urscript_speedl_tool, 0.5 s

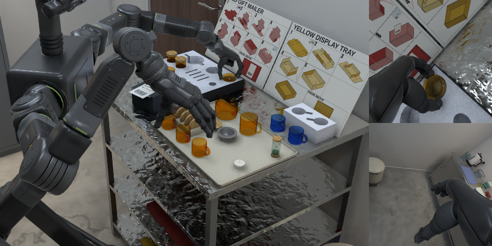R 0 621 977, 0 100 0, 99 0 -13, 96, tips 15 -12 123, 21 106 124, 4 106 125, -13 107 122, -28 104 102. L 189 978 1924, 1 100 -2, -96 0 -28, 56, tips 15 -10 124, 24 -81 126, 7 -81 126, -10 -43 56, -22 -41 51. Base. Camera 1036, 0 53 85, 100 0 0

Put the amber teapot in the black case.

speedl(in_tool([0.000, -0.001, 0.000, 0.00, 0.00, 0.00]), a=5) # right
rq_move(0) # right
set_thumb([0.000, 0.000, 0.000]) # right
set_index([0.000, 0.000, 0.000]) # right
set_middle([0.000, 0.000, 0.000]) # right
set_ring([0.000, 0.000, 0.000]) # right
set_little([0.000, 0.000, 0.000]) # right
speedl(in_tool([0.012, 0.004, -0.053, 0.00, 0.00, -0.02]), a=5) # left
rq_move(62) # left
set_thumb([0.000, 0.011, 0.000]) # left
set_index([0.000, -0.017, 0.000]) # left
set_middle([0.000, -0.017, 0.000]) # left
set_ring([0.001, 0.006, 0.016]) # left
set_little([0.001, 0.003, 0.009]) # left
set_base([0.000, 0.000, 0.000])
